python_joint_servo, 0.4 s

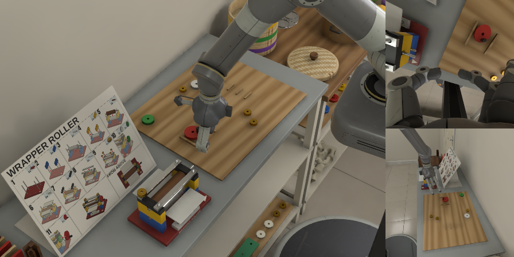R joints -46 40 -24 117 20 31 74, 499 198 131, 5 -3 -100, 19 -98 4, 35, tips 0 -30 158, 30 125 157, 0 28 160, -30 121 160. Torso joints 912. Base. Camera -48 1265 1397, 34 -61 -71, -88 -47 -2
arm.servo_j([-0.811, 0.695, -0.418, 2.039, 0.341, 0.547, 1.290])
arm.gripper.move(0.035)
arm.move_thumb(0.000, -0.030, 0.158)
arm.move_index(0.030, 0.125, 0.157)
arm.move_middle(0.000, 0.028, 0.160)
arm.move_ring(-0.030, 0.121, 0.160)
torso.move(0.912)
base.move(0.000, 0.000, 0.000)

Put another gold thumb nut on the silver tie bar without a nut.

arm.servo_j([-0.432, 0.647, -0.193, 2.189, 0.259, 0.345, 0.760])
arm.gripper.move(0.036)
arm.move_index(0.030, 0.124, 0.157)
arm.move_ring(-0.030, 0.125, 0.157)
